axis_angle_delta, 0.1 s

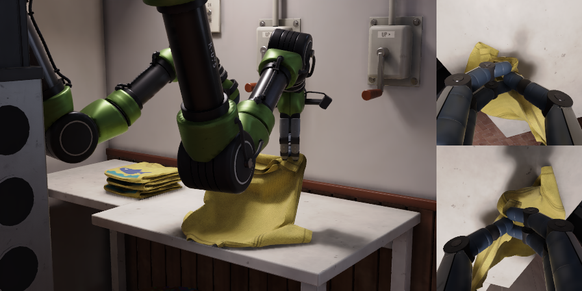R 564 -102 163, 0 0 -100, -86 -51 0, 0, tips 0 -4 140, 12 5 144, -12 3 143. L 565 89 163, 0 1 -100, 86 -51 0, 0, tips 0 2 140, 12 -6 144, -12 -1 142. Base. Camera -561 -830 431, 76 62 -18, 63 -77 -1

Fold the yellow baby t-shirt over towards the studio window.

right position: 2.5 0.0 -1.5; rotation: 0.00 0.05 -1.00 1.5; gripper: 0.1; thumb: 0.0 2.3 -1.5; index: 0.0 -2.1 -1.1; middle: 0.0 -1.8 -1.0
left position: 2.5 0.0 -1.6; rotation: -0.42 0.08 0.90 1.7; thumb: 0.0 -2.1 -1.5; index: 0.0 2.2 -1.1; middle: 0.0 1.5 -1.0
base: 0.0 0.0 0.0
